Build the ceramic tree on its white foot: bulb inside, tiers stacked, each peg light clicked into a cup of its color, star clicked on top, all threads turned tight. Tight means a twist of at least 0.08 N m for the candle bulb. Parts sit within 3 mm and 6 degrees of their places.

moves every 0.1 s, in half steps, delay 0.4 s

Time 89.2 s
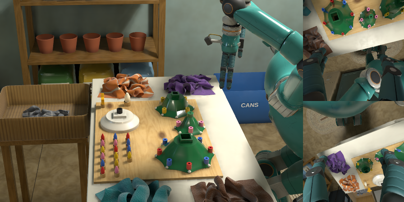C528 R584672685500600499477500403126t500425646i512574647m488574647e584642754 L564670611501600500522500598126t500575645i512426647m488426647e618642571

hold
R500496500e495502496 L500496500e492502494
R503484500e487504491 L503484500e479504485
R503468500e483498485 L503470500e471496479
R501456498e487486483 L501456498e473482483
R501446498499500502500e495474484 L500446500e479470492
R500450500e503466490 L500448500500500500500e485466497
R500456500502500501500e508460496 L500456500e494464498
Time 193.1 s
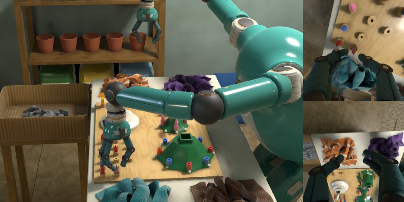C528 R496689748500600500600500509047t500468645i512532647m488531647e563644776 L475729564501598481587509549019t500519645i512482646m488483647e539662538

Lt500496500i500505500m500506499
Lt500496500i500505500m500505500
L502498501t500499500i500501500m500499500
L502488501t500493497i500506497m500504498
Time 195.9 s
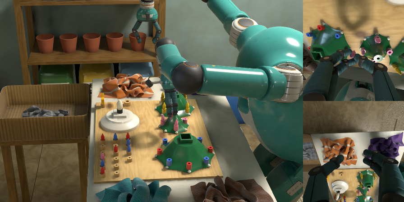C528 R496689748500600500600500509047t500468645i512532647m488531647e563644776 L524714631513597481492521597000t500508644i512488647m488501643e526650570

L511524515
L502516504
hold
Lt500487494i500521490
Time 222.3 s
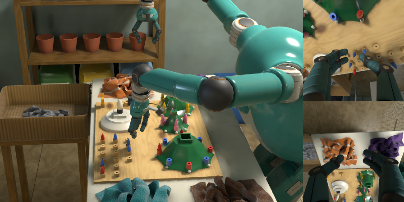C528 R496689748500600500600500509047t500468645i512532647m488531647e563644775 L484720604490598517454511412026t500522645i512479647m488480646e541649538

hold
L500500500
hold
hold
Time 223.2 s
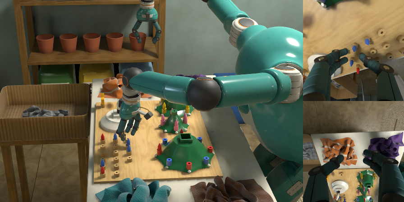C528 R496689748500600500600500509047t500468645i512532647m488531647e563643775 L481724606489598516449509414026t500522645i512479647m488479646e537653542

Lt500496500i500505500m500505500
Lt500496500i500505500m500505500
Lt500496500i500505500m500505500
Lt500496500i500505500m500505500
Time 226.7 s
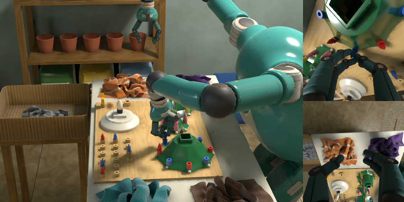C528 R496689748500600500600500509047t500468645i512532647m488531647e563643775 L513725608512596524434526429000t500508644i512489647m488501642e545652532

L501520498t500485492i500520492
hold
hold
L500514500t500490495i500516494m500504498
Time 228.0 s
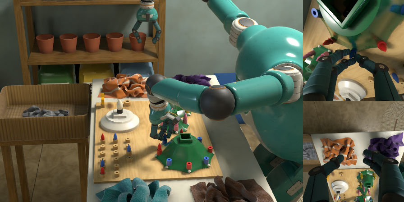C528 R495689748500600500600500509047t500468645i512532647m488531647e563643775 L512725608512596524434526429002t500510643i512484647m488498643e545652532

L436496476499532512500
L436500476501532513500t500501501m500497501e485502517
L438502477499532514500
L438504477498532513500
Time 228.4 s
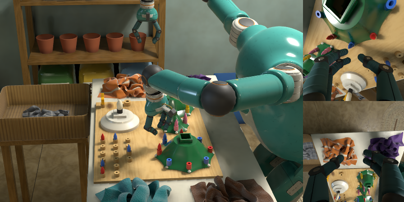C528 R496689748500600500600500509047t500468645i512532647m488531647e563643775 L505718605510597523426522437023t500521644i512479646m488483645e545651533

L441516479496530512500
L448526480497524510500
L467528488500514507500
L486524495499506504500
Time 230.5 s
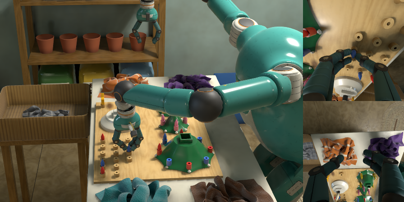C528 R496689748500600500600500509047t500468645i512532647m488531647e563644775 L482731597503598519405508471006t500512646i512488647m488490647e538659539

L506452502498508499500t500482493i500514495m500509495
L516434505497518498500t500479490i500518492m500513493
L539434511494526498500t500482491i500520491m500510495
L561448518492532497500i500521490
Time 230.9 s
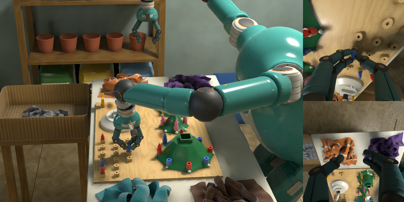C528 R496689748500600500600500509047t500468645i512532647m488531647e563644775 L482727597503598519405508471001t500510645i512488647m488495645e538658539

L577470519492534497500
L582488520494534495500t500484492e511482491
L581496522495534494500i500522490e510482493
L581500522495534494500
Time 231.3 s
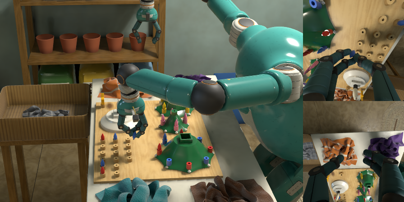C528 R496689748500600500600500509047t500468645i512532647m488531647e563644775 L490715599507599514401509487000t500507644i512487648m488500643e540651538

L581502522495534494500
L579502521498534493500
L581500522498534493500
L583500521496534492500
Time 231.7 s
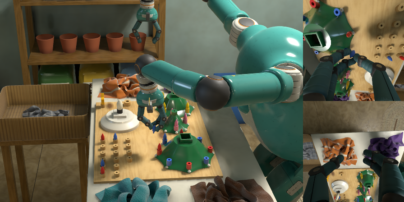C528 R496689748500600500600500509047t500468645i512532647m488531647e563643775 L508713603513599507401512512000t500507645i512487648m488500643e542648537

L587502524497534490500
L587504524500532490500e491492516
L581512522499528492500e487498518
L571520517499524492500e484508518
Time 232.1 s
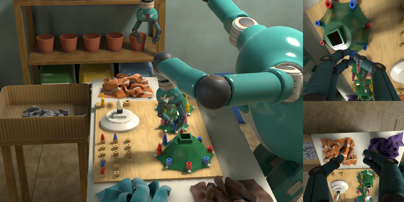C528 R496689748500600500600500509047t500468645i512532647m488531647e563643775 L526714607518598500408517536000t500507645i512487648m488500643e542647537

L545524510499514494500
L516524505
L503516502
hold
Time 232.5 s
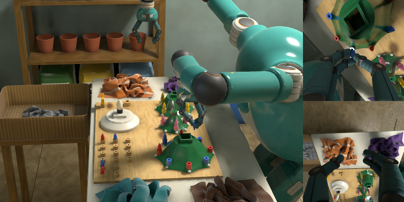C528 R496689748500600500600500509047t500468645i512532647m488531647e563643775 L543716611523597495419522555000t500507645i512487648m488500643e539648541

hold
L500500500
hold
hold
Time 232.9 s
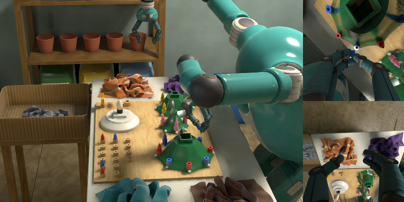C528 R496689748500600500600500509047t500468645i512532647m488531647e563643775 L545719612524597494421523556000t500507645i512487648m488500643e538649542

L496508502498502499500t500485492i500523489
L493516502
L493520502500500497500
L497518500
L500518500
L500518500
L500518500
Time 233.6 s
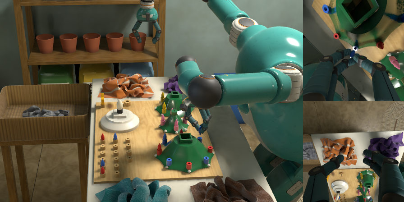C528 R496689748500600500600500509047t500468645i512532647m488531647e563643775 L544722612525597494421525556000t500507645i512487648m488500643e537651543

L500518500
L500522500
L500526500
L498522499t500487494
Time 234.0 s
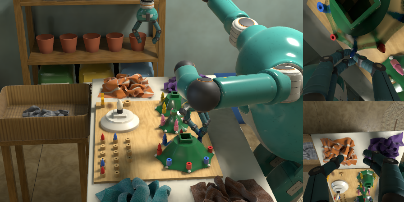C528 R496689748500600500600500509047t500468645i512532647m488531647e563643775 L544725612526596494421525556000t500507644i512487647m488500643e536653543

L500520497500500500500t500484492i500520492
hold
hold
L501512498t500489495i500516495m500505498
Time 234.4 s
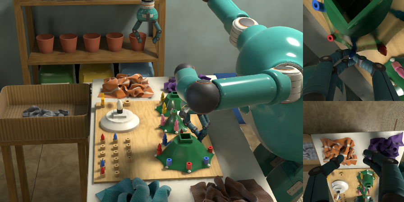C528 R496689748500600500600500509047t500468645i512532647m488531647e563643775 L544727613525596493421525556000t500505643i512486647m488500643e536655543

L501508498t500497498i500506498m500502499
L500504500t500501500i500500499m500499500
L500498500t500503500i500499500m500498500
L501488498t500503500i500498500m500497500
L498474499t500504500i500497500m500496500
L487454501500496503500t500512501i500491499m500485502e508468496
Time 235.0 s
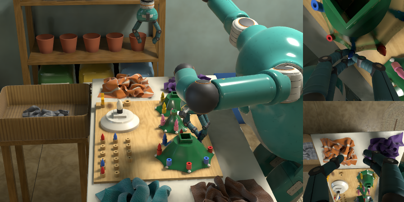C528 R496689748500600500600500509047t500468645i512532647m488531647e563643775 L544728613526596493421525556000t500506643i512483647m488498643e536655544

L470444500500490503500t500513502i500495499m500485503e511460498
L443456500501482506500i500498500m500487503
L416476500501476506500i500502500m500492502
L400490501502472507500
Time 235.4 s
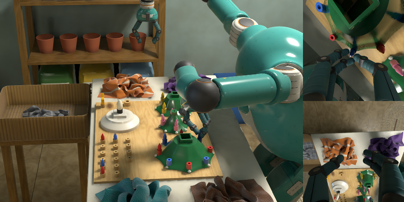C528 R496689748500600500600500509047t500468645i512532647m488531647e563643775 L542720613524597494420524555012t500514644i512479647m488490644e537652543

L400498501502470507500
L400500501501468508500t500501500
L400500501503468510500
L400500501504466508500
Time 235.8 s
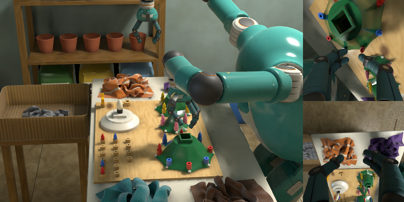C528 R496689748500600500600500509047t500468645i512532647m488531647e563643775 L527716613522598498411520542024t500521645i512478647m488480647e537648543

L400498501504466508500e485502524
L400498501504466508500e483504530
L403500501505468506500e480508535
L403500501505468506500
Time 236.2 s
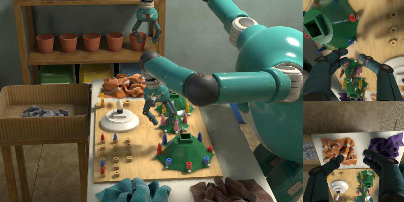C528 R496689748500600500600500509047t500468645i512532647m488531647e563643775 L505716614516599505403515520025t500522645i512479647m488480647e535651547

L400500501505468506500
L400502501506468505500
L403508501506470505500
L416522500505474504500
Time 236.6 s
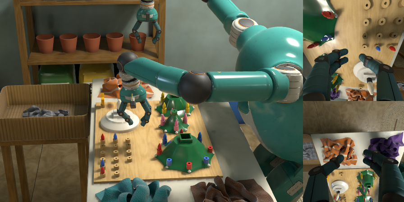C528 R496689748500600500600500509047t500468645i512532647m488531647e563644775 L484716614510599512401511496025t500522645i512479647m488480647e530652554

L434538502503480502500
L462540502503488502500
L486530499
L497516498
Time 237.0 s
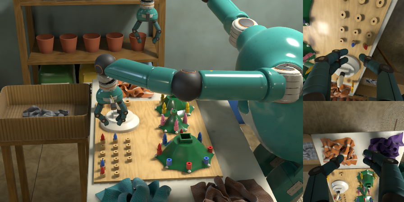C528 R496689748500600500600500509047t500468645i512532647m488531647e563644775 L463718614505598517404509475025t500522645i512479647m488480647e525657567

hold
hold
hold
hold
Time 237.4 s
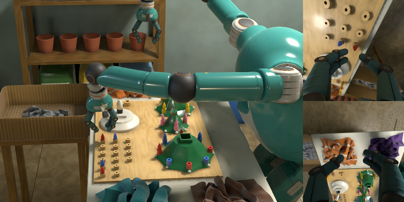C528 R496689748500600500600500509047t500468645i512532647m488531647e563644775 L458724615503598519405509470025t500522645i512479647m488480647e524662571

L498516499t500496501i500506500m500505500
L497532500
L497534500t500495500i500506500m500505500
L497522500t500494500i500506500m500505500
L500512500t500494500i500506500m500505500
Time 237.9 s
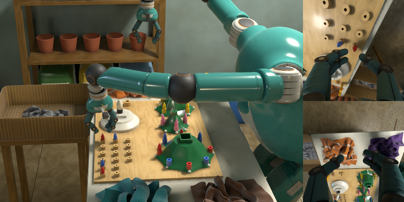C528 R496689748500600500600500509047t500468645i512532647m488531647e563644775 L458725615503598519405508470024t500522645i512480647m488480647e524662571

Lt500494500i500506500m500505500
Lt500494500i500506500m500505500
Lt500499500i500502500m500505500
Li500501499m500506500
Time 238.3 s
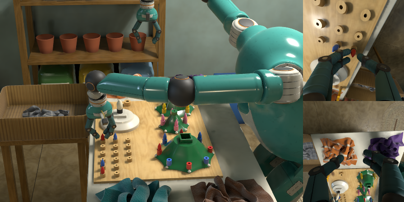C528 R496689748500600500600500509047t500468645i512532647m488531647e563644775 L458731615503598519405509470011t500515646i512487647m488486647e524665572

L500498500t500500499m500506499
L500488500t500490496i500509496m500505497
L500472500t500482492i500515494m500508495
L503448500497508500500t500478489i500519492m500511493
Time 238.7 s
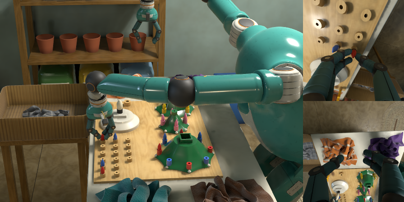C528 R496689748500600500600500509047t500468645i512532647m488531647e563644775 L458731615503598519405509470005t500513646i512488648m488492647e524665572

L511428498494518501500t500481490i500520491m500509495
L531418495494526501500t500484492i500522490
L553424492494530501500i500523489
L574446487493532500500
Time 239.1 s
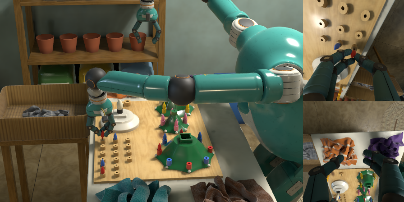C528 R496689748500600500600500509047t500468645i512532647m488531647e563644775 L458723614503598518404508474000t500507644i512487648m488500643e524662572

L589472483494534498500
L596490483494536498500e529476430
L596498483494536498500e531478441
L593502484495536496500
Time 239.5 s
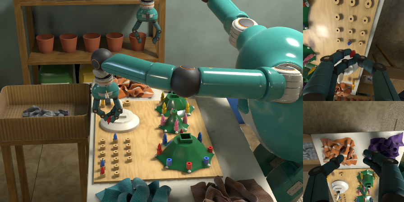C528 R496689748500600500600500509047t500468645i512532647m488531647e563644775 L471709612506599512400506495000t500507644i512488648m488500642e527652563

L592504486494536495500
L591500484494536495500
L591500484495536494500
L591502484495534494500
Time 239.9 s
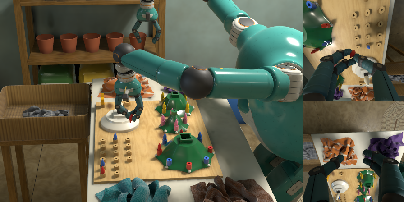C528 R496689748500600500600500509047t500468645i512532647m488531647e563643775 L489708609509599506402507518000t500507644i512488648m488500642e534648549

L591502484495534494500
L592502483496534492500e524488473
L593500484496536492500
L596500483498536493500
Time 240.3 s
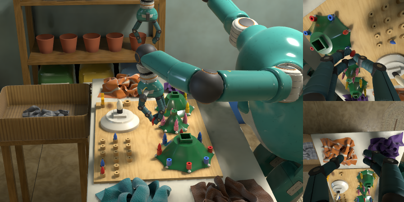C528 R496689748500600500600500509047t500468645i512532647m488531647e563643775 L508708605512599499410511543000t500507644i512488648m488500642e539646541

L597502482499534492500
L597506482497532490500
L596512483497532490500
L581530487497528490500e505506494
